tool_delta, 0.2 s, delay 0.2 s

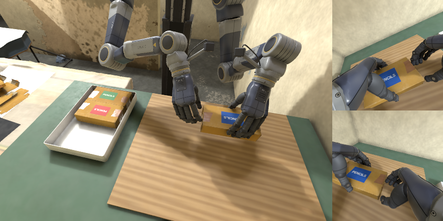R 121 409 372, 49 87 -6, -20 5 -98, 42, tips 15 18 124, 21 75 126, 4 75 125, -12 76 121, -28 78 109. L 222 404 336, -28 95 11, 20 -5 98, 86, tips 15 5 125, 21 -96 126, 4 -97 126, -13 -96 122, -29 -101 104. Base. Camera 547, 2 74 68, 100 -3 0

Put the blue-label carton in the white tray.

R459496468500494499502t500499500i501502500m500501500r500501500l500501500 L519496506500500500485t500485502i500512501m500503500r500502500l501498499 B500500500
